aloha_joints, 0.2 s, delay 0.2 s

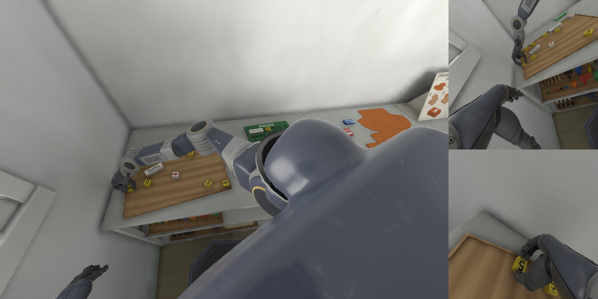R joints 4 65 -97 41 87 -30 -13, 616 40 29, 0 0 -100, 67 74 0, 24, tips 15 29 123, 23 68 125, 6 68 125, -10 40 63, -21 39 57. L joints 23 -27 4 142 27 -87 -40, 280 211 153, 0 0 -100, -94 33 0, 96, tips 15 12 123, 21 -106 124, 4 -106 125, -13 -107 122, -28 -104 102. Torso joints 632. Base. Head -47 52. Camera 85 -54 707, 42 -45 -79, -73 -69 0
[0.399, -0.472, 0.077, 2.483, 0.480, -1.525, -0.695, 1.00, 0.015, 0.012, 0.123, 0.021, -0.106, 0.124, 0.004, -0.106, 0.125, -0.013, -0.107, 0.122, -0.028, -0.104, 0.102, 0.076, 1.142, -1.701, 0.716, 1.525, -0.529, -0.236, 0.25, 0.015, 0.029, 0.123, 0.023, 0.068, 0.125, 0.006, 0.068, 0.125, -0.010, 0.040, 0.063, -0.021, 0.039, 0.057, 0.632, 0.000, 0.000, 0.000, -0.815, 0.908]

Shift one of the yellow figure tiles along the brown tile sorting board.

[0.399, -0.471, 0.076, 2.485, 0.479, -1.527, -0.694, 1.00, 0.015, 0.012, 0.123, 0.021, -0.106, 0.124, 0.004, -0.106, 0.125, -0.013, -0.107, 0.122, -0.028, -0.104, 0.102, 0.147, 1.196, -1.719, 0.824, 1.511, -0.571, -0.200, 0.10, 0.018, 0.056, 0.113, 0.022, 0.052, 0.120, 0.006, 0.053, 0.119, -0.010, 0.040, 0.059, -0.021, 0.040, 0.054, 0.632, 0.000, 0.000, 0.000, -0.814, 0.907]
